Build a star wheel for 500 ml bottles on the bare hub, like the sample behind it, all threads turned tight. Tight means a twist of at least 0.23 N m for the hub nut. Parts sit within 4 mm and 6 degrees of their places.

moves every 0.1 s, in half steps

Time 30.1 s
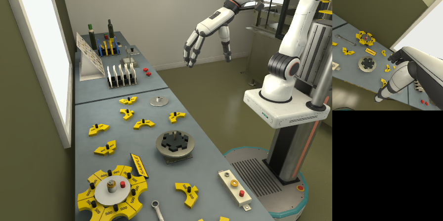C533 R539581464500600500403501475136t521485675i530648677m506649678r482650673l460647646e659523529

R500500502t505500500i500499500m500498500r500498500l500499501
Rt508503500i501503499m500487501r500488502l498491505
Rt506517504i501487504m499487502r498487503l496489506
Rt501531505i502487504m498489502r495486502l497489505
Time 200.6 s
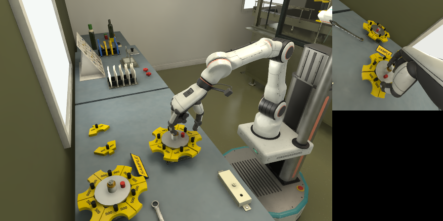C533 R515644434500600500404500471043t520524673i522615675m509562605r486557594l470556585e629586509

R493500513i498501500
R493500515i498499500
R495500515i499496500
R498500516t499500500i500494500
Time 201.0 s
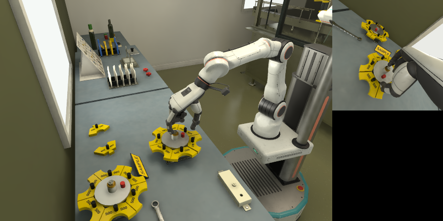C533 R513644435500600500404500471045t520524673i520618675m509562605r486557594l470556585e628586510

R502498516i500493499
R504500516i500492499
R506500515i501491499
R507500513i501491500
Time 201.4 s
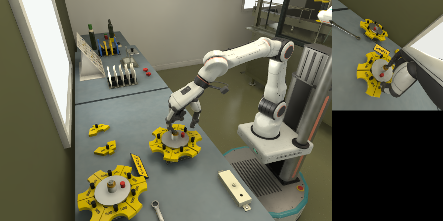C533 R513644438500600500404500471043t519524673i520615674m509562605r486557594l470556585e629586511

R511502511i502491500
R513504509i502492500
R515506507
R514506503
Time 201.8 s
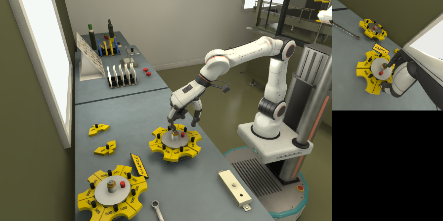C533 R514644440499600499404499472042t519524673i520612674m509562605r486557594l470556585e632585512

R516504496i502493499
R515504492t501500499
R515504488
R513500487t501500500
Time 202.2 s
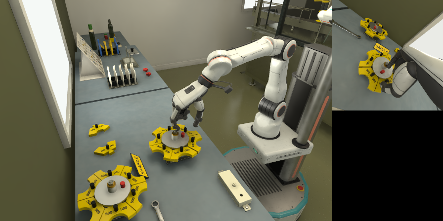C533 R517644439500600500404499472038t520524672i522605673m509562605r486557594l470556585e633585513

R509500487t501500500i501502501
R503498492t501500500i499505501
R501498492i499506501
R501498492
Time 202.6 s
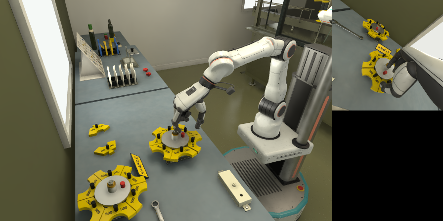C533 R518644437500600500404500472039t521524672i522606674m509562605r486557594l470556585e632585512

R499500490i499506500
R495500490i499506500
R493500493i499507501
R491502495i500508501
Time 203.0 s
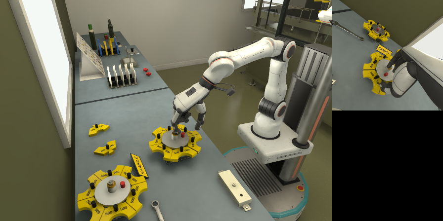C533 R517644434500600500404500472039t521524672i521607674m509562605r486557594l470556585e631585511

R488502499i500509501
R486500503
R487500509
R489502511i498503500
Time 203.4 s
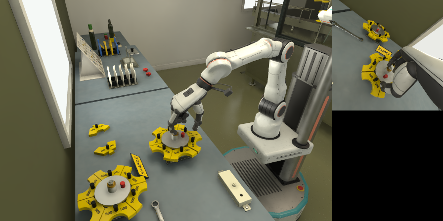C533 R515644434500600500404500471043t521524672i522615674m509562605r486557594l470556585e629586509

R493498511
R495498513i499498500
R495500515i499497500
Rt498500500i499495500
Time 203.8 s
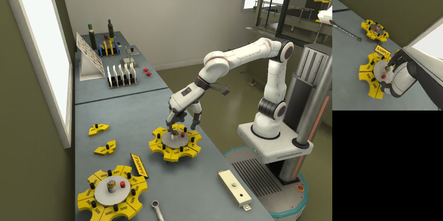C533 R513644436500600500404500471044t521524672i521617674m509562605r486557594l470556585e628586510

Ri500494500
Ri501493500
Ri501492500
Ri501491500
R500496502i501491500
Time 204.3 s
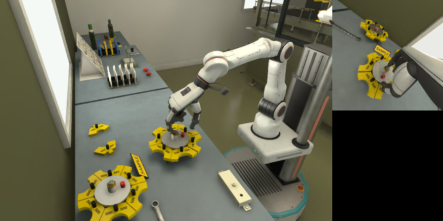C533 R512644436500600500404500471043t519524672i521615675m509562605r486557594l470556585e628586510

R496490500i501490500
R498486500t501500500i501491499
R500484502
R494488501i500499499
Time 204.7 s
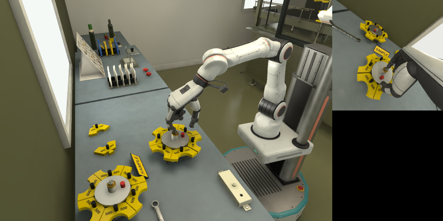C533 R512642436500600500404500472038t520524672i522605674m509562605r486557594l470556585e627586509

R486496497i500504500
R476502497i500506500
R471504495
R476502497
